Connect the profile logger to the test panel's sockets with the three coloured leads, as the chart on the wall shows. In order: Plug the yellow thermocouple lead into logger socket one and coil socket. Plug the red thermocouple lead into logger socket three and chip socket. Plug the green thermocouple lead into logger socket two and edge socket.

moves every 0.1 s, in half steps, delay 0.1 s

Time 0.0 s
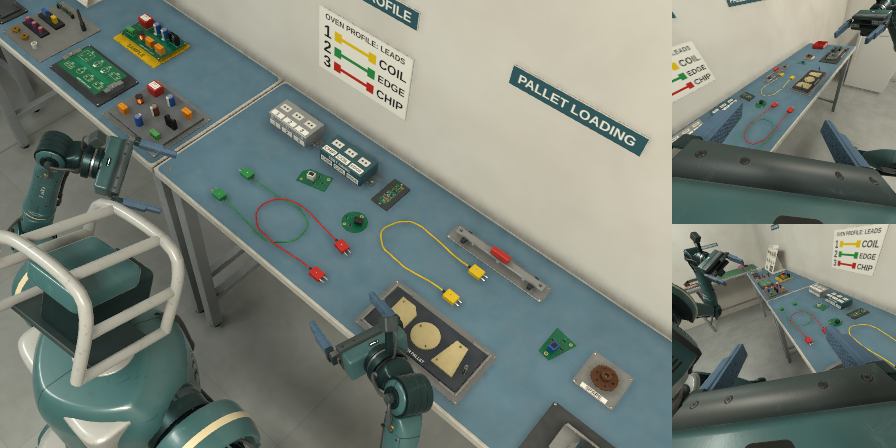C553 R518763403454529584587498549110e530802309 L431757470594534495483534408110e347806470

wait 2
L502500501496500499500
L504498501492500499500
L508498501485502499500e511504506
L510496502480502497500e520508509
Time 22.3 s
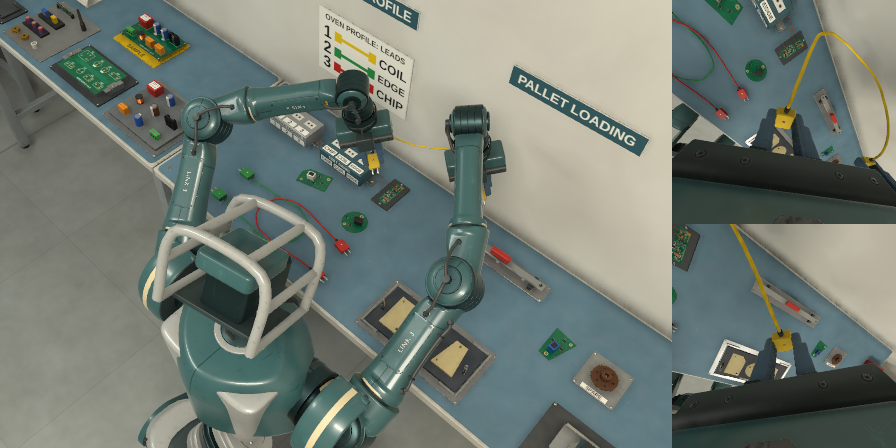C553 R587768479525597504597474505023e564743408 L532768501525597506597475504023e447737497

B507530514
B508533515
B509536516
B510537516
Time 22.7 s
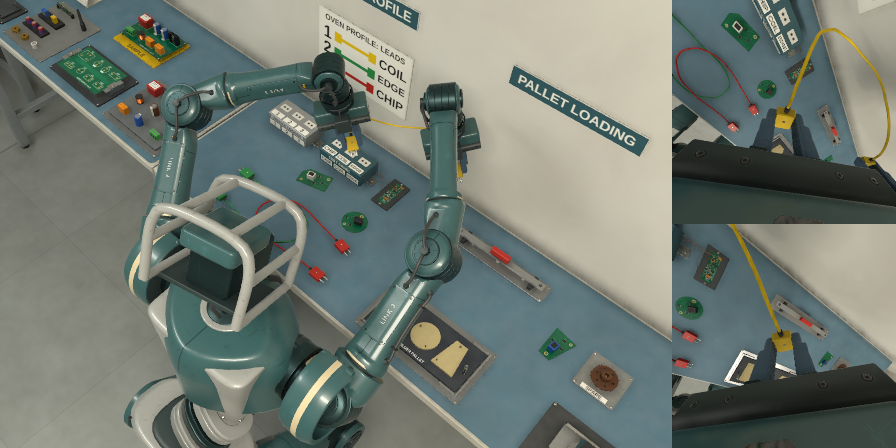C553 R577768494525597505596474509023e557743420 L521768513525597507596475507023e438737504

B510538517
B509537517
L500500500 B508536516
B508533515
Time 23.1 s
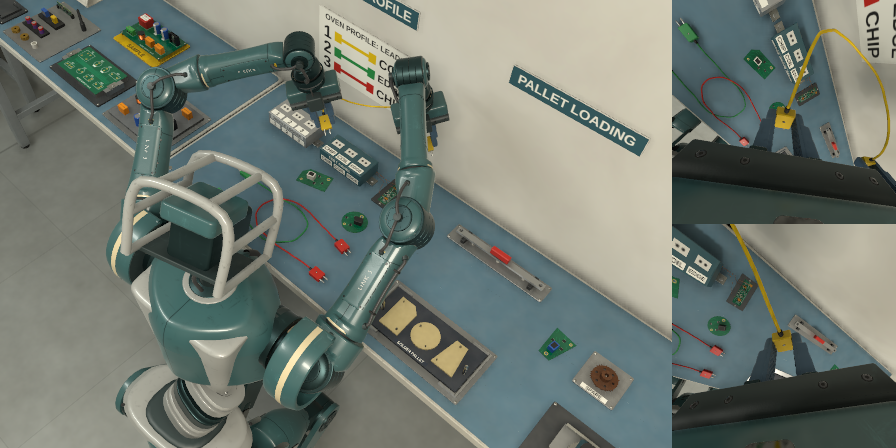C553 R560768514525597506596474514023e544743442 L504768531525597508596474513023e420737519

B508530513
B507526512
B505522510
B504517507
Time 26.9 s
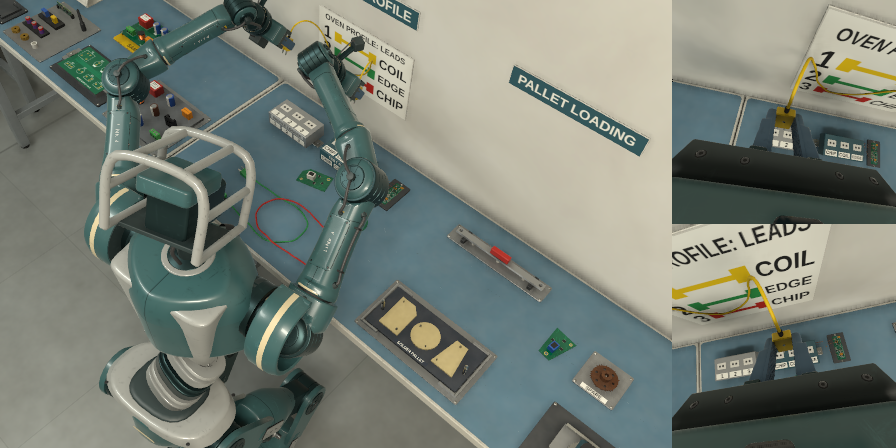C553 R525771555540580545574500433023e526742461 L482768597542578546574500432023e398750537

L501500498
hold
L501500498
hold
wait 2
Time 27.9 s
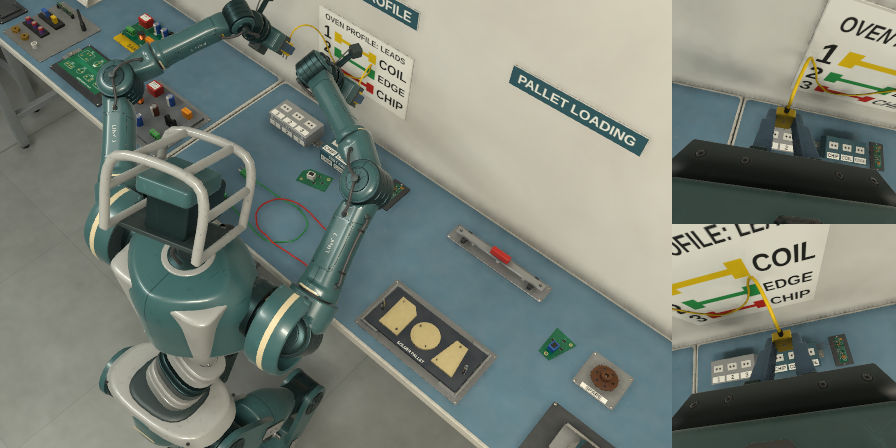C553 R525776555543576548574500433023e528743460 L482773596545574549574500433023e394751537

R497586497525500477500 L491586490525500479500
R497586497525502477500 L493588491523500477500
R495586496525500479500 L493584491523500478500
R494580498521500482500e491520518 L493580491522500480500
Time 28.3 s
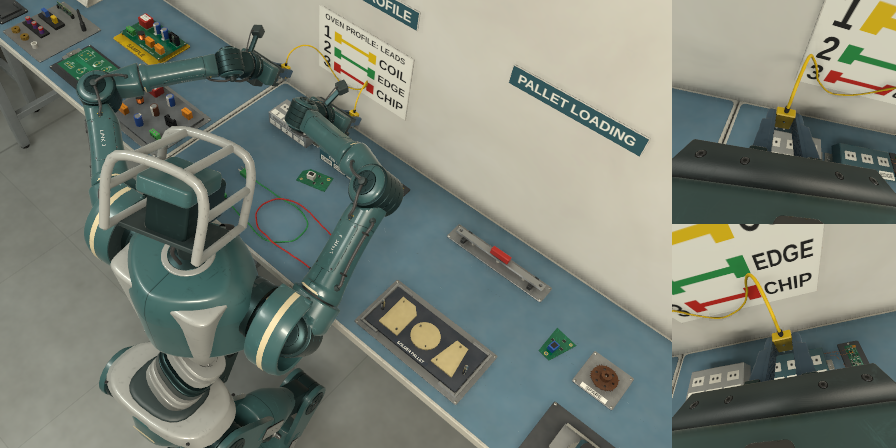C553 R524793554555559559573500432023e533745459 L481791595555557561574500433023e380760538

R496570499516500487500 L496570492516500487500
R498556499509500493500 L498556495510500491500
R501540498 L498538499
R503524499 L500524500
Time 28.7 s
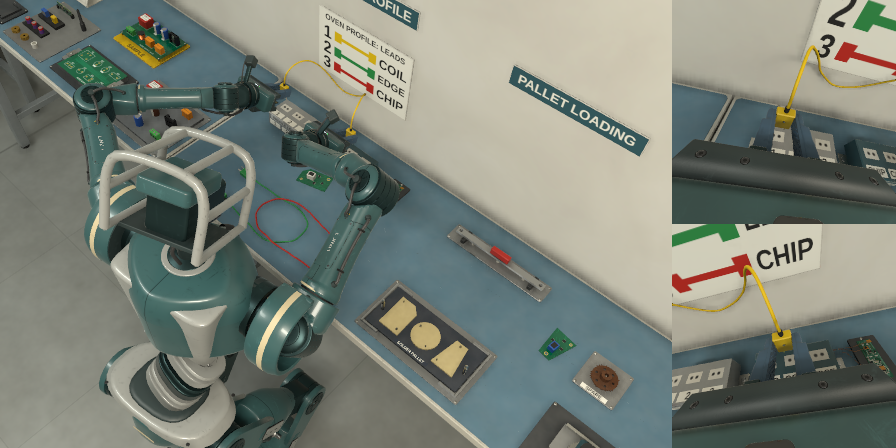C553 R524807553559548565574501432023e532750462 L480805593560545566574500433023e375771539

R500512500 L499512502
hold
hold
hold
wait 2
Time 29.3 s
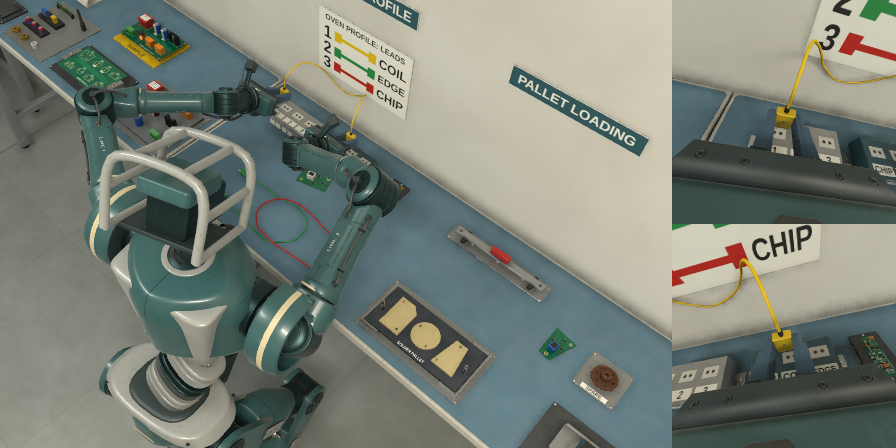C553 R524809553559548565574501432023e532752463 L480807593560545566574500433023e375773540

R500500500503502499500
L499500502
R500500500500500500500
hold
hold
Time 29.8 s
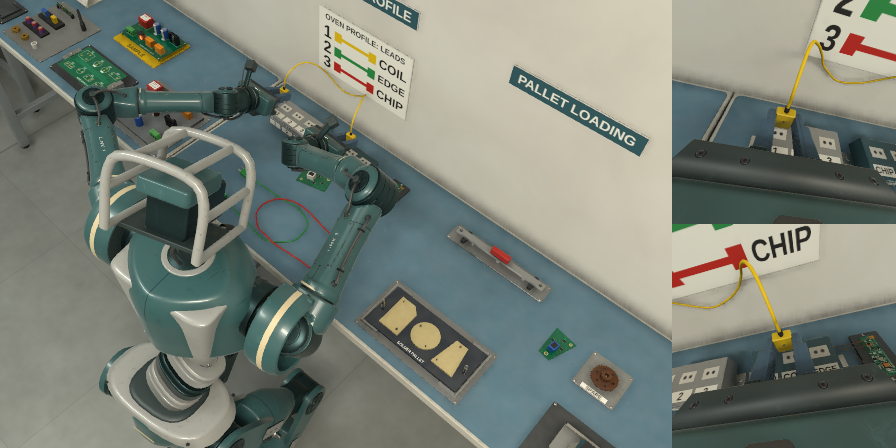C553 R524810553560547565573501432023e532752464 L479807593560545566574500433023e375773540

hold
R500504500 L500504500
R501510498 L502510501e502496501
R501516498 L503518503500502500500
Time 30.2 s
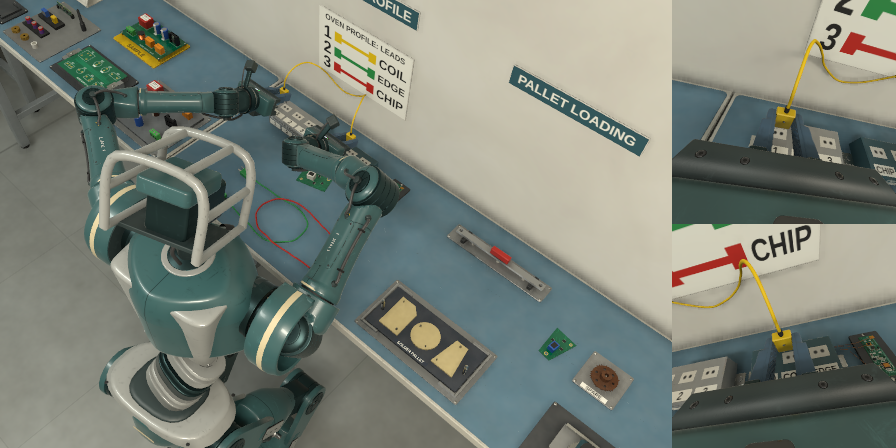C553 R524810553560548565573501432023e532752464 L479808593560545566574500433023e375773540

R501520498 L503522503
R501520498 L502526501
R501516498 L502520501
R500514500 L502516501
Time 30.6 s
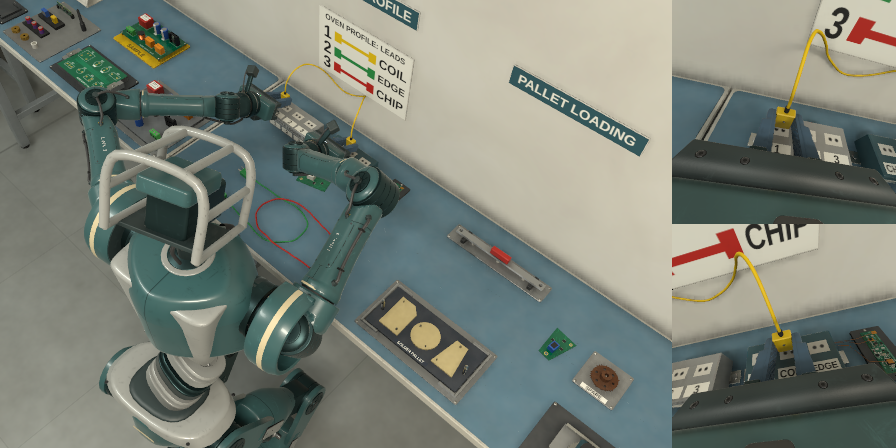C553 R524814553560548565573501432023e532753464 L480812594560546565574500432023e375774540

R500516500 L502516501498500499500
R502522501499498502500 L502522501
R501530503 L501528503497500501500
R502538505497500503500 L502542505494500504500
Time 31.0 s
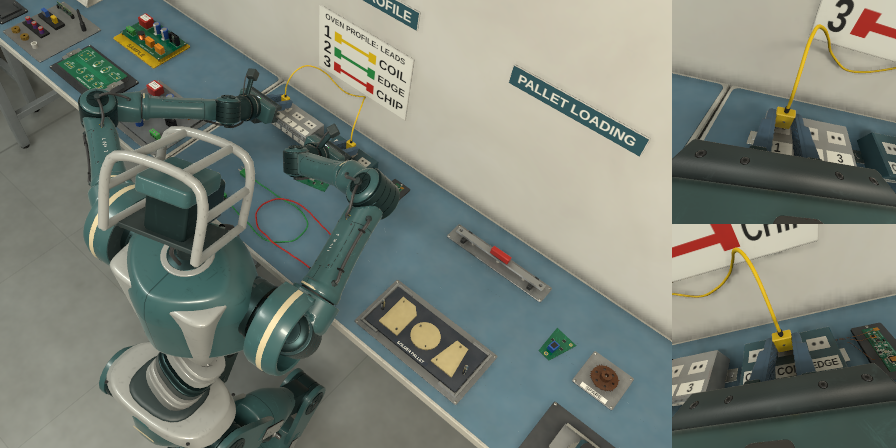C553 R524817553559547565574501432023e533756465 L480815594561545566574499432023e376776541

R504546508494500504500e497518509 L504546506494500506500
R505548510492498505500 L505554508
R505550510491498507500 L505558508491500507500
hold
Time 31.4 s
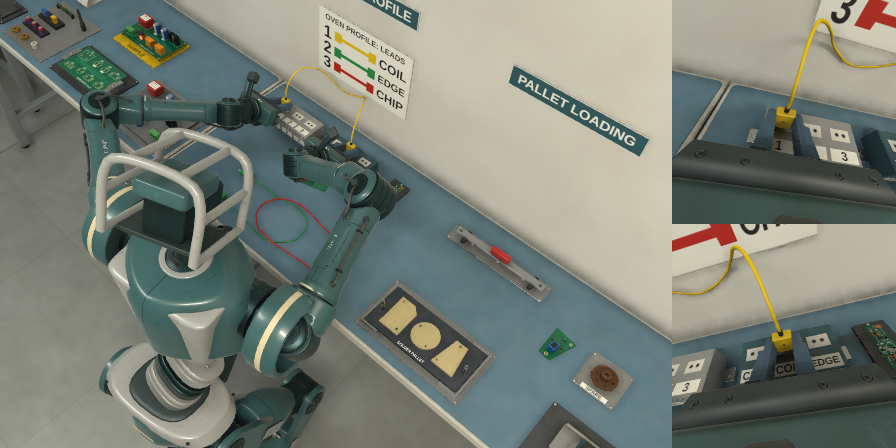C553 R524818553560547565573501432023e532757466 L480817594561545566574500432023e377777541

hold
R502536507492498505500 L504536506494500504500
R501522504494498504500 L502522505e503490499
R501508503 L501508503497500503500
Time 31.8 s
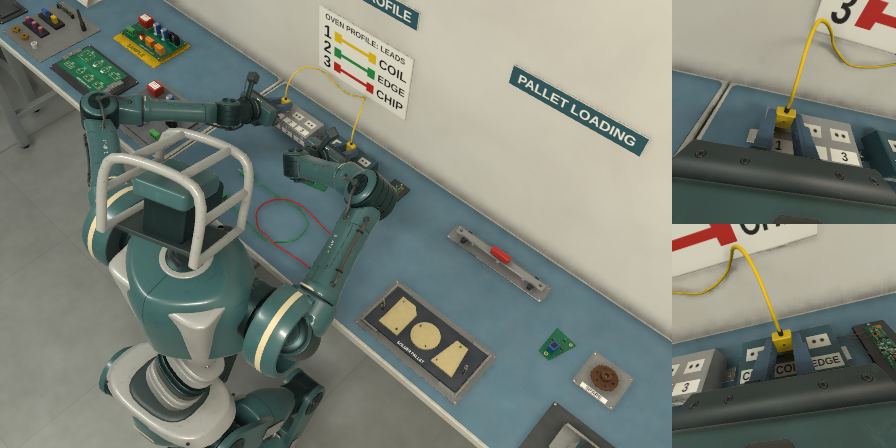C553 R524818553560546565573501432023e532757466 L480817594561545566574500432023e376777541

R499498502497500501500 L500498500497500501500
R499496502 L500496500
hold
R499498502 L502498501
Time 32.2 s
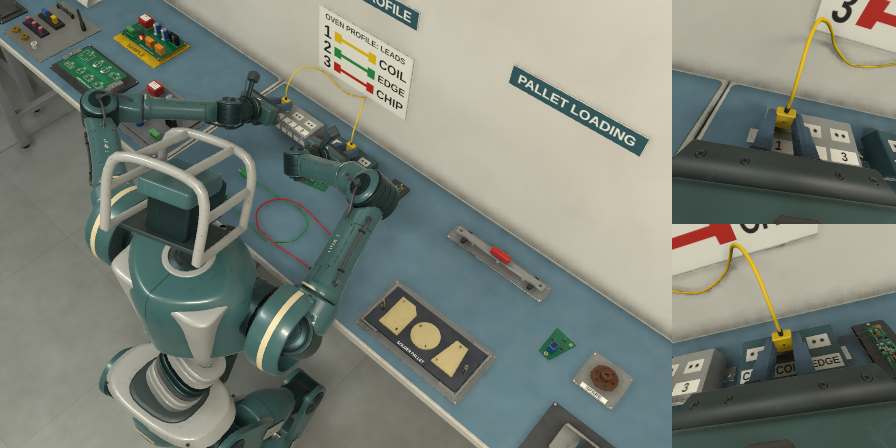C553 R524818553559548565573501432023e532756465 L480817594560546565574500432023e376776541

R499502502 L502502501
hold
L500504500
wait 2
R499504502499498502514 L500504500500500500514
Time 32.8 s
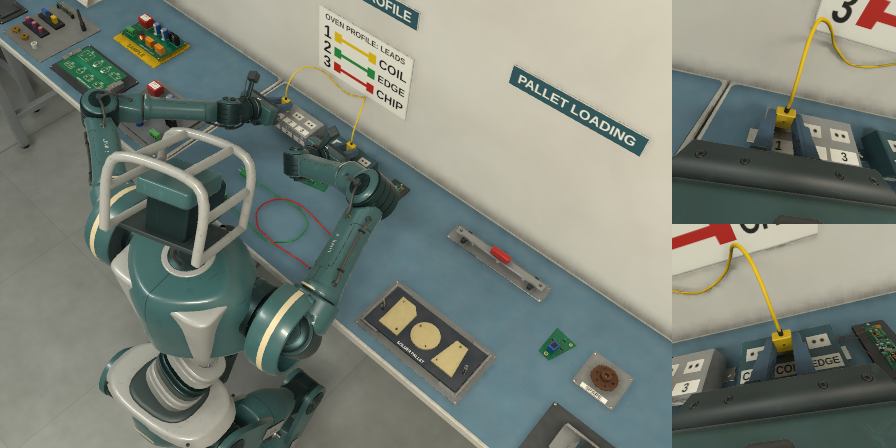C553 R524818553560548565573501432023e532756465 L480816594560546565574500432023e376776541

hold
R500502500500500500500
hold
R494496494 L494494494
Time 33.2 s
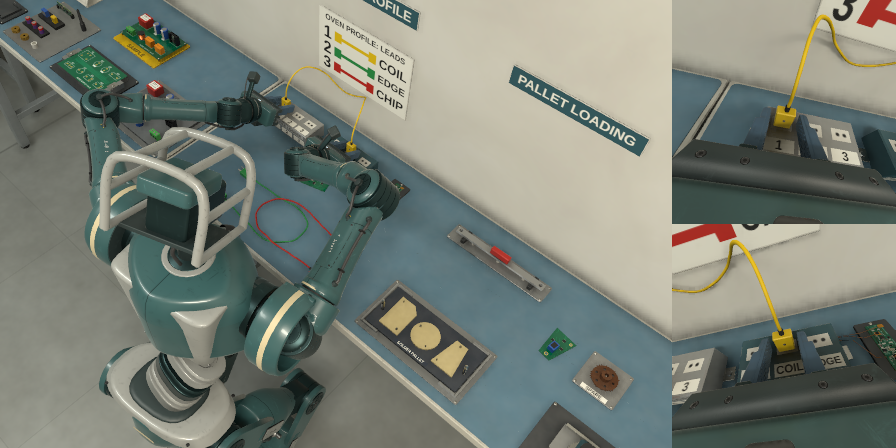C553 R524818553559548565573501432037e533756465 L480817594560546565574500432037e376776541

R485488484e495482496 L483486483
R474478467498500499500e495470490 L470476466498500499500
R464470453496498499500e497464484 L461472450496498501500
R468474448491494501500e506466477 L467476439489492500500
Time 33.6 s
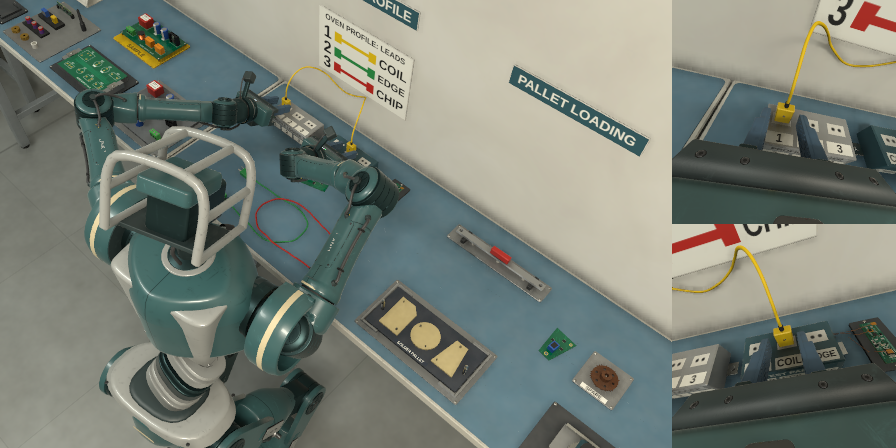C553 R520815548559548565574500432037e532751463 L476813589560547565574499432037e369775538

R482482449484490503500e517468470 L486486433483486500500
R498494452476486502500 L504498431475482499500
R509502457470482500500 L515506429470480500500
R514506456468480501500 L518508428468478499500
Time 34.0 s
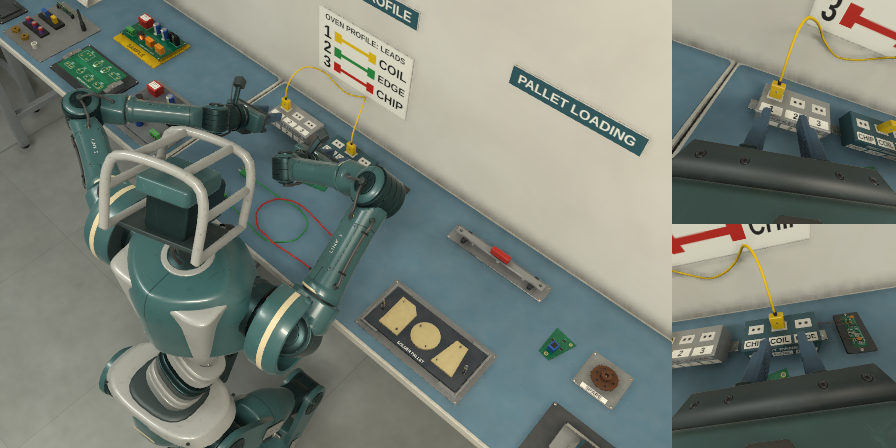C553 R517812538553557563579493440037e537745456 L473811575554555564580490441037e371771538

R515506454470480502500 L519510426468476499500
R515504452470480502500 L519508426468476499500
R515504452468480501500 L519508424468478501500e553474511
R513504452468480501500 L519508424468478501500e557472508
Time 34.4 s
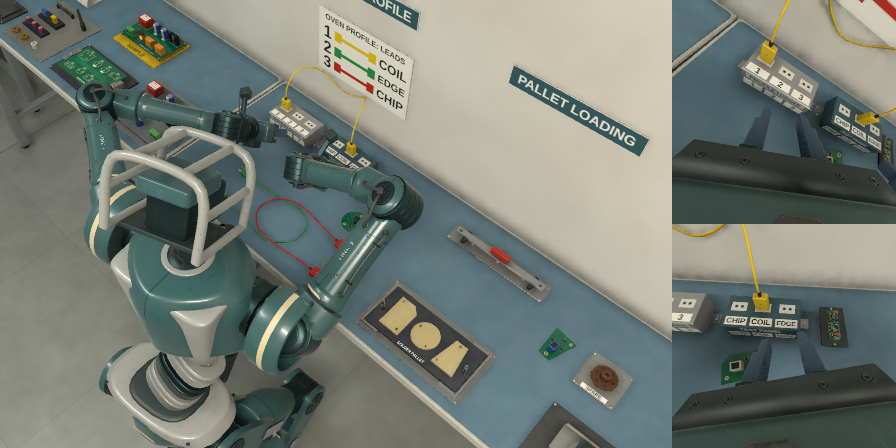C553 R520812528543571556588482455037e544743447 L477813559544569557589478459037e381767541

R514504450468480501500 L520508422468478499500e553476507
R514504450468480501500 L521506420467478498500
R516502450468480501500 L522506421467478498500
R517500449468478501500 L522506421468476499500
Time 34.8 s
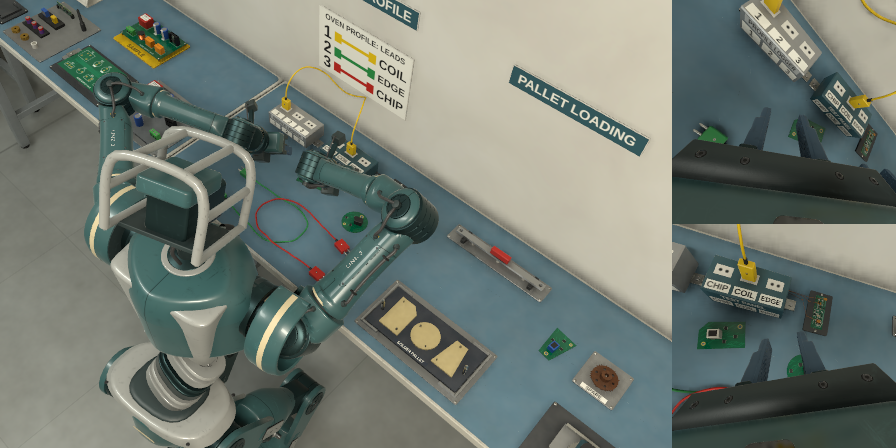C553 R522813519536581546593475472037e549742441 L480814545536580548593471477037e389764541

R517500447468478501500 L521506420468478499500
R515500446468480501500 L521504418468478499500
R515500446468480501500 L523502419467478498500e553488496
R518498445468480501500 L523502419468478501500
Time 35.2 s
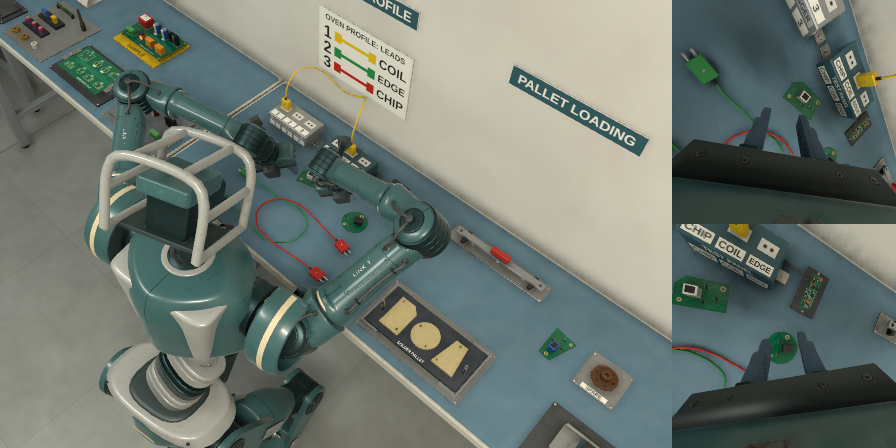C553 R526813506528591530596472495037e554743432 L485815526529590532595468503037e404761542

R520496446468480501500 L524500417468478499500
R520496446468480501500e509500476 L524502415468478499500
R520494446468480501500 L526500416467476498500
R520494446468480501500 L526498418467476498500
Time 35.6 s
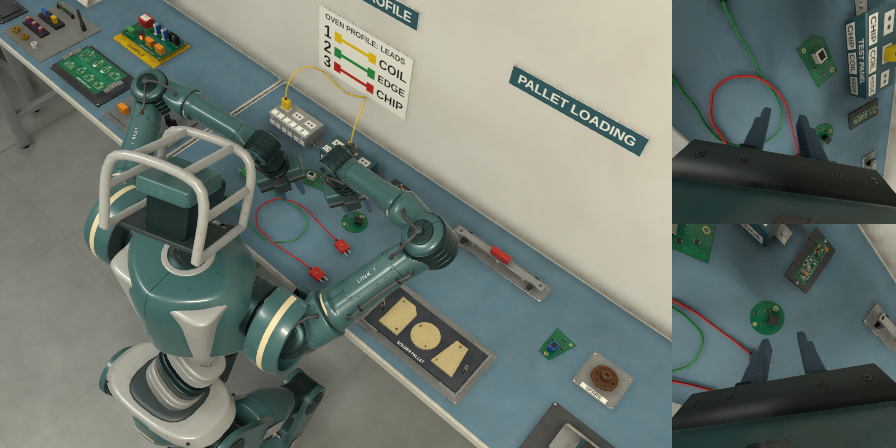C553 R529812496524596515596474514037e557743428 L490815511526595517593471523037e412761541

R521494444468480501500 L526498416467478498500
R521494444468480501500 L526498416468478499500
R521492444468478501500 L526496416468478499500
R522490444468478501500 L526494416468478499500
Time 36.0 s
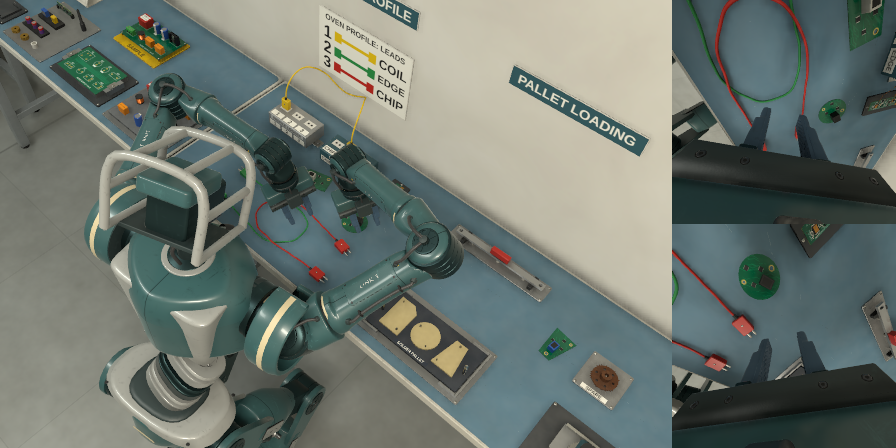C553 R533811485522597496592480533037e559744423 L495814493525597498587479544037e422762539

R524490445468480499500 L528494417467478498500e536500488
R523490449470482500500 L527496420468480499500e525448471
R520490452474484501500 L523498430472482500500e511396451
R518490457476484502500 L521498442477484500500e506386438
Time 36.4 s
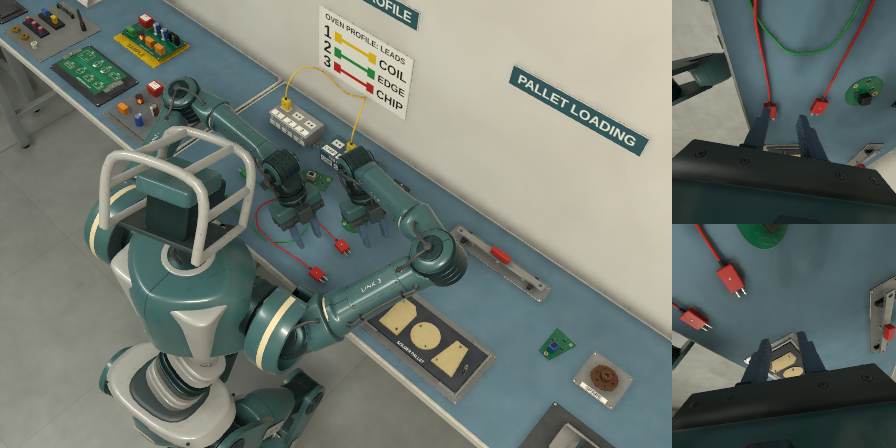C553 R538809473524595478586490551037e560745420 L501813475527594480578491561037e429759535

R516490463478486501500 L518512457484486498500e509420446
R512492472483490500500 L512530472488490498500e514456461
R508496484489494500500 L505538485e514474473
L502534494e512482479
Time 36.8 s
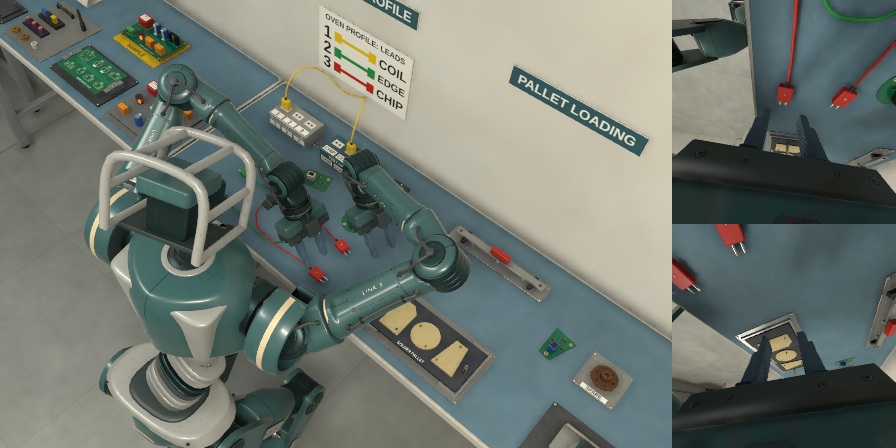C553 R541806465526591467580499560037e561745418 L504816466529591470572500570037e432742524

L500522500e507488488
Le502496494
hold
hold
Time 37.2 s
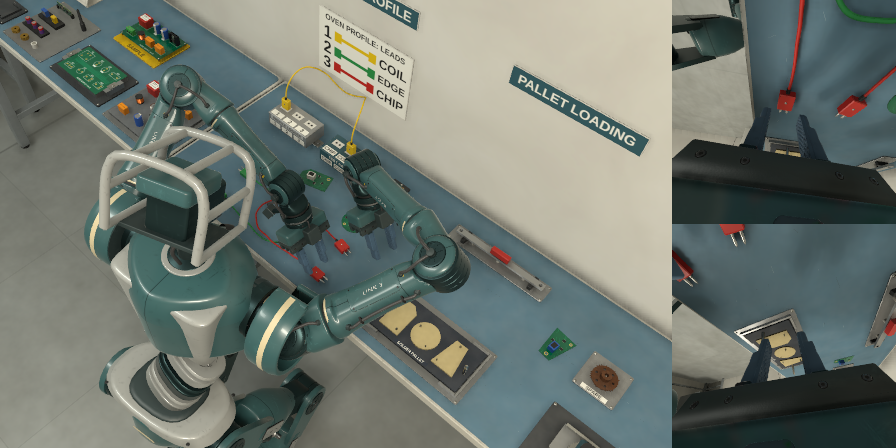C553 R542806464526590465579501561037e561745418 L505821465530590470571500570037e433739521

L498514499500496500500e505486487
L498530499500494500500e513476471
L498538499e519478466
L500534500500498500500e518486473
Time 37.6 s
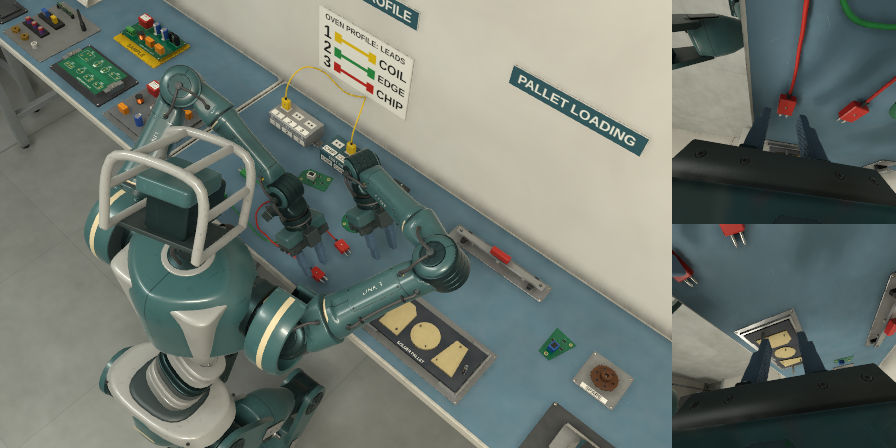C553 R542806465526590465579501561037e561745418 L504824465530591470570500572037e435737518

L500524500e514490480
L498514499e509492486
L500506500
hold
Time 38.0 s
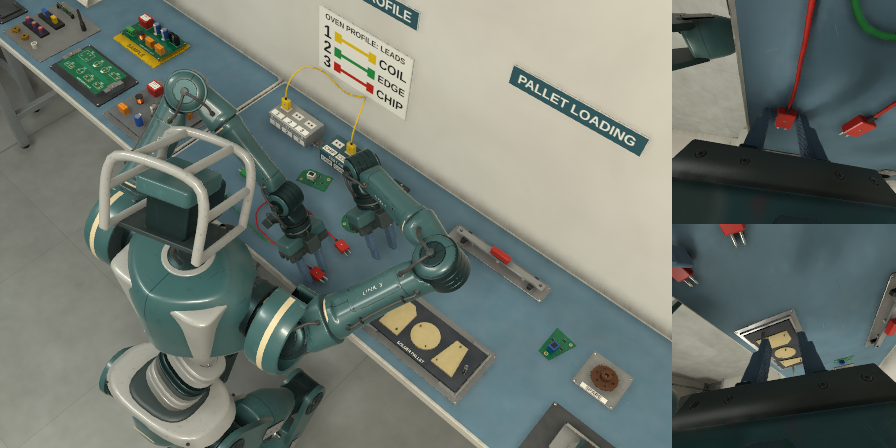C553 R542806464526590465579501561037e561745418 L504829465531590470569500572037e437734514

hold
L500502500502500501463
hold
hold
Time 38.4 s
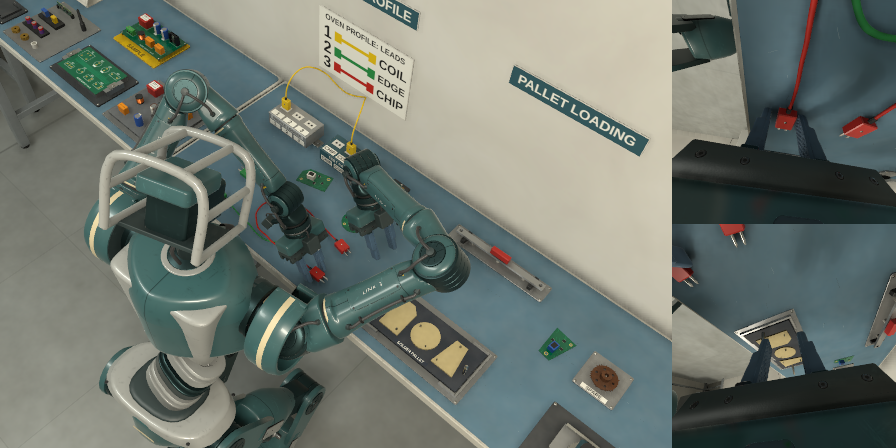C553 R542806464526590465579501561037e561745418 L504829464530591471569500572030e438734513

hold
hold
R500500500
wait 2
L498490506e490492498
L494474511e476482496
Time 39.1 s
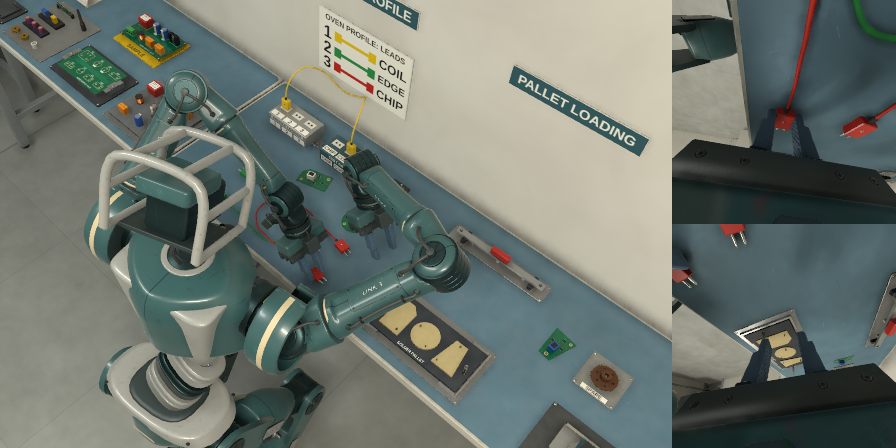C553 R542806464526590465579501561037e561745418 L504829465530591471569500572023e437733513

L485454518e456472497
R497500501 L475440527e441466500
R494502506 L462438539e424470511
R484506513 L450442550e411484523
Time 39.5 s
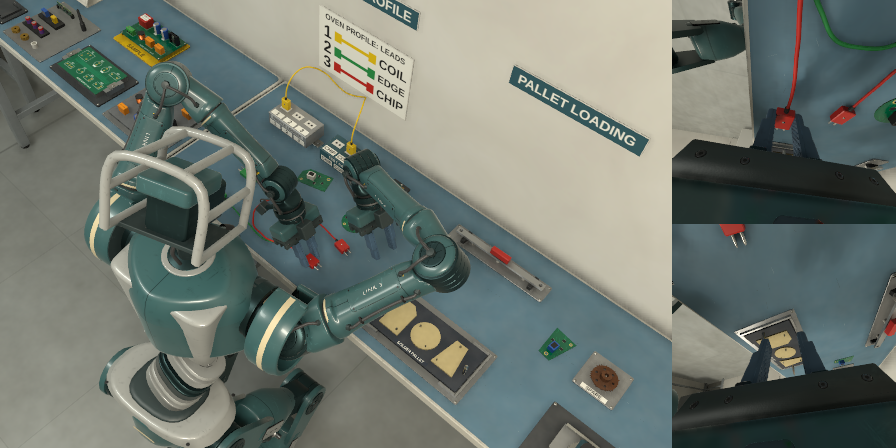C553 R541807465526590465579501561037e561745418 L499817471531591471569499572023e425727513

R474510525 L441446557e401496532
R465512532 L439448561e399506531
R462512533501500498500 L439448563499500502500
R462514535 L439448561
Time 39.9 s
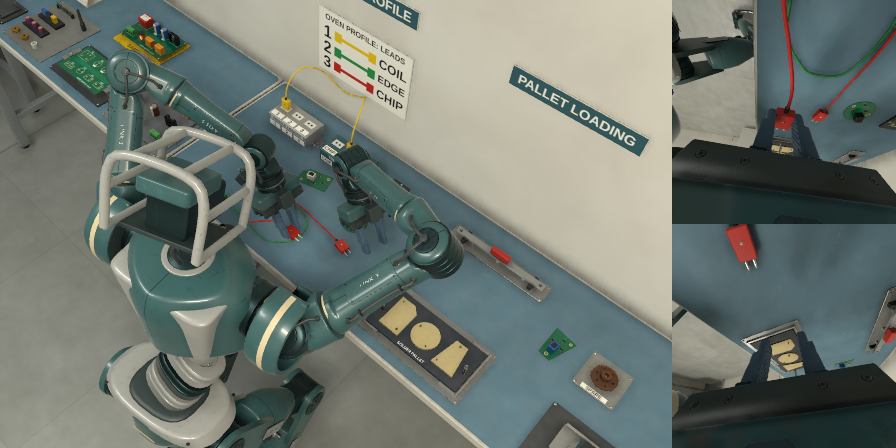C553 R536808470526590465579501561037e558744424 L488808481531591471569500572023e409727519

R462514535e475494546 L439446561e403526522
R462512535e473494545 L442450560
R462512535e473498545 L452460549
R462514535e475502544 L469472533
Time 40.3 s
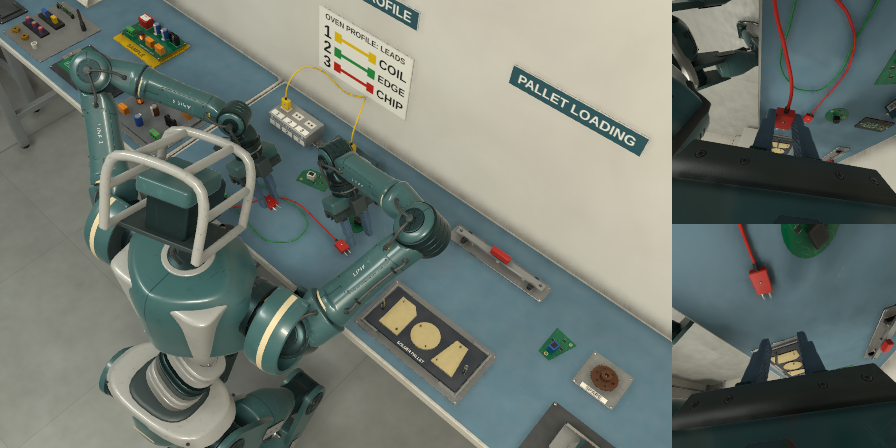C553 R528811477527590465579500561037e553743434 L476797494531591470569500572023e389732523

R465516532 L485486518
R468522529
R477532522
R489542513
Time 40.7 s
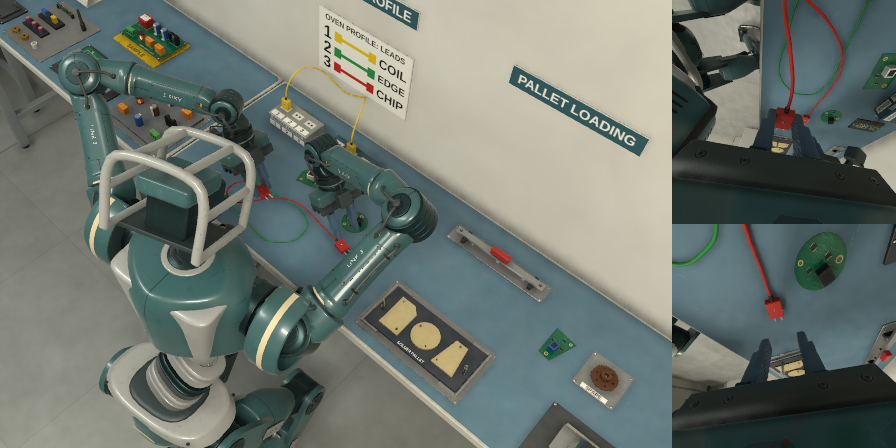C553 R520815484526590465580500561037e548744444 L473794497530591471569500572023e383734523

R496540505
R500532500
R501516498
hold
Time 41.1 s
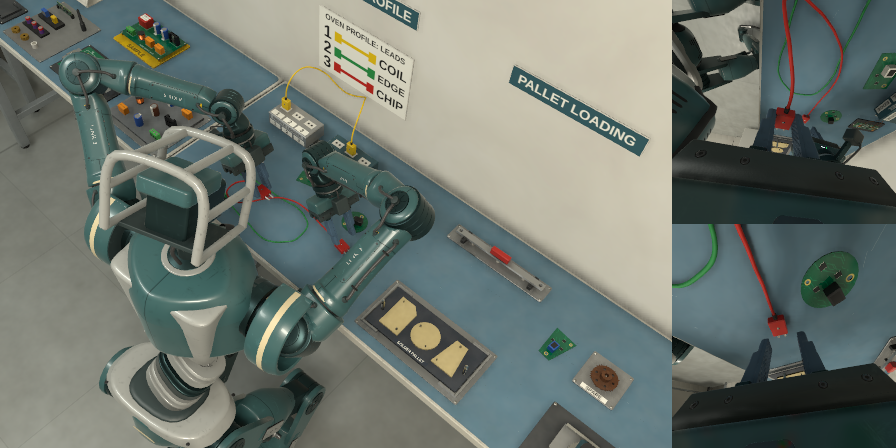C553 R520823485526590465580500561037e548748448 L473794497530591471569500572023e383734523

R500500500
hold
R500502500
R495512496500502500500
R492524493500504500500
R494530494
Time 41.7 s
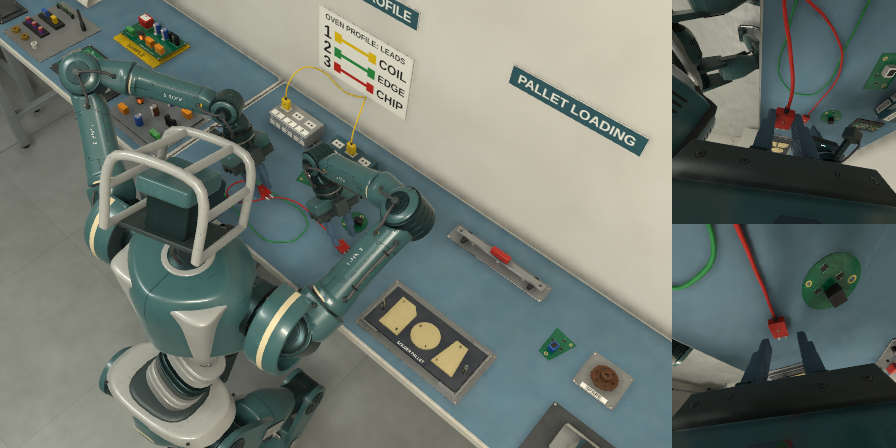C553 R519824484526590465580500560037e548749448 L473794497530591471569500572023e383734523

R499530497
R501522498
R500514500
hold
